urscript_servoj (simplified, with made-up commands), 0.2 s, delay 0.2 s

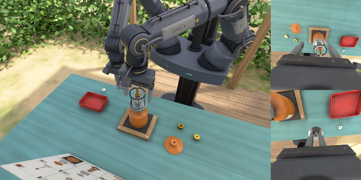R joints -10 37 -11 103 -20 43 3, 465 -205 144, 0 0 -100, 21 -98 0, 17. L joints -28 56 -4 52 -15 80 41, 581 -6 276, 0 0 -100, 21 -98 0, 84. Torso joints 540. Base. Camera 894 230 710, -55 -43 -72, -59 81 -4
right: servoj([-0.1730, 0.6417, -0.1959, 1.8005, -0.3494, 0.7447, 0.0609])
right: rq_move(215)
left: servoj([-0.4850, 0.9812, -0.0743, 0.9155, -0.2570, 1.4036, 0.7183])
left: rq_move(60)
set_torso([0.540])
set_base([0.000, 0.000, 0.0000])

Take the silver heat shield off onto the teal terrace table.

right: servoj([-0.0087, 0.7729, -0.2356, 1.8661, -0.3962, 0.4918, -0.0251])
right: rq_move(225)
left: servoj([-0.5940, 0.9060, -0.0668, 1.0402, -0.2471, 1.3881, 0.8332])
